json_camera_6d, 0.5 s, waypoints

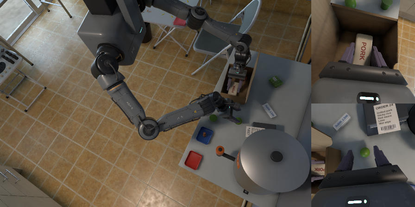R 442 64 1153, 76 40 50, -23 90 -38, 61. L 468 -86 1279, -10 92 38, -91 -24 34, 50. Base. Camera 1217, -22 -42 -88
{"right": {"position": [0.442, 0.064, 1.153], "rotation": [0.604, -0.174, -0.778, -0.226, 0.899, -0.377], "gripper": 0.061}, "left": {"position": [0.468, -0.086, 1.279], "rotation": [-0.400, 0.312, -0.862, -0.911, -0.236, 0.337], "gripper": 0.050}, "base": [0.000, 0.000, 0.000]}

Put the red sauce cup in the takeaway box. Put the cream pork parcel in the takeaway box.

{"right": {"position": [0.442, 0.065, 1.153], "rotation": [0.603, -0.173, -0.779, -0.227, 0.899, -0.375], "gripper": 0.061}, "left": {"position": [0.470, -0.086, 1.281], "rotation": [-0.400, 0.313, -0.861, -0.911, -0.239, 0.337], "gripper": 0.063}, "base": [0.000, 0.000, 0.000]}
